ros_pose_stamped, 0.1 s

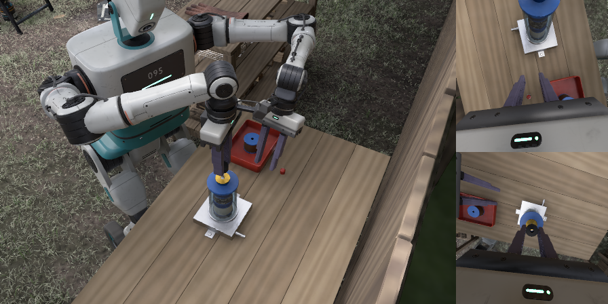R 485 -38 1022, 0 -1 -100, 45 -89 1, 32. L 479 126 902, 8 -32 -94, -96 -27 1, 38. Base. Camera 1009 -464 1819, -51 43 -74, 65 76 0
right_pose: {position: {x: 0.4851, y: -0.0382, z: 1.0222}, orientation: {x: 0.972, y: 0.234, z: 0.001, w: 0.003}}
right_gripper: {position: 0.0320}
left_pose: {position: {x: 0.4788, y: 0.1264, z: 0.9022}, orientation: {x: 0.786, y: -0.595, z: 0.131, w: 0.105}}
left_gripper: {position: 0.0376}
base: {forward: 0.0000, left: 0.0000, turn_left: 0.000}

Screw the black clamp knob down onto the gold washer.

right_pose: {position: {x: 0.4858, y: -0.0375, z: 1.0167}, orientation: {x: 0.972, y: 0.234, z: 0.001, w: 0.002}}
right_gripper: {position: 0.0000}
left_pose: {position: {x: 0.4812, y: 0.1596, z: 0.8797}, orientation: {x: 0.799, y: -0.594, z: 0.073, w: 0.054}}
left_gripper: {position: 0.0377}
base: {forward: -0.0002, left: 0.0000, turn_left: 0.000}
